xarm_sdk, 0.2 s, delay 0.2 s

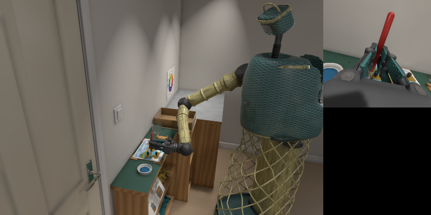R 767 -140 123, 87 -50 0, -50 -87 -2, 12. Camera 1033 1161 944, -23 -89 -38, -97 24 1
arm.set_servo_cartesian([767.1, -140.1, 122.6, -89.0, -89.0, -120.8])
arm.set_gripper_position(94)

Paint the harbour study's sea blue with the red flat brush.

arm.set_servo_cartesian([771.9, -125.9, 120.2, 85.8, -88.1, 64.3])
arm.set_gripper_position(0)
